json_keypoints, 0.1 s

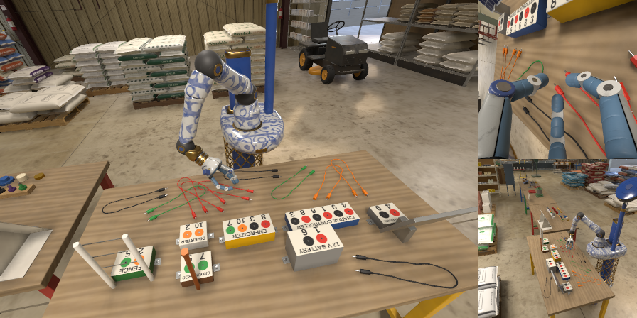R 419 -131 97, 42 69 -59, -31 -50 -81, 28, tips 0 -22 146, 19 11 146, -19 11 146. Base. Camera 1083 -172 714, -80 9 -60, 15 99 -6
{"arm": {"points": [368.4, -213.6, 167.6, 426.0, -118.7, 116.1, 411.3, -142.5, 77.7], "thumb": [0.0, -22.0, 146.5], "index": [18.7, 10.5, 146.3], "middle": [-18.8, 11.2, 146.3]}, "base": [0.0, 0.0, 0.000]}

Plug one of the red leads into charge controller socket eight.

{"arm": {"points": [366.8, -215.1, 147.4, 424.6, -120.2, 96.1, 409.7, -144.3, 57.3], "thumb": [0.0, -22.1, 146.5], "index": [19.0, 10.6, 146.4], "middle": [-19.1, 11.4, 146.4]}, "base": [-0.1, -0.1, 0.000]}
